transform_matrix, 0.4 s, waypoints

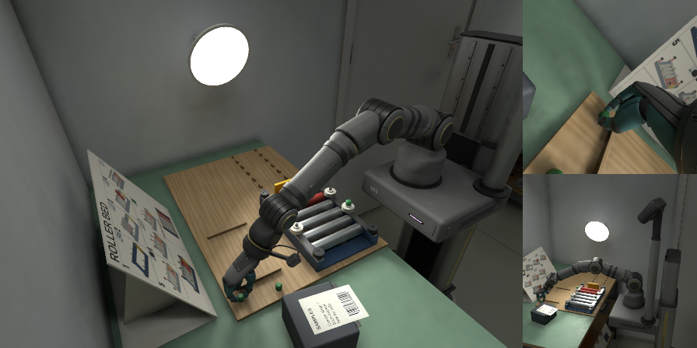R 695 81 22, 0 0 -100, 100 -1 0, 3, tips 13 28 104, 13 52 105, 5 37 60. Base. Camera 849 507 647, -38 -74 -55, -88 48 -4
matrix: 0.008 1.000 -0.003 0.695 1.000 -0.008 0.000 0.081 0.000 -0.003 -1.000 0.022; gripper: 0.003; thumb: 0.013 0.028 0.104; index: 0.013 0.052 0.105; middle: 0.005 0.037 0.060
base: 0.000 0.000 0.000

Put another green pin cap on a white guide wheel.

matrix: -0.023 1.000 -0.003 0.659 1.000 0.023 0.000 0.067 0.000 -0.003 -1.000 0.067; gripper: 0.000; thumb: 0.014 0.040 0.100; index: 0.015 0.040 0.101; middle: 0.005 0.037 0.056
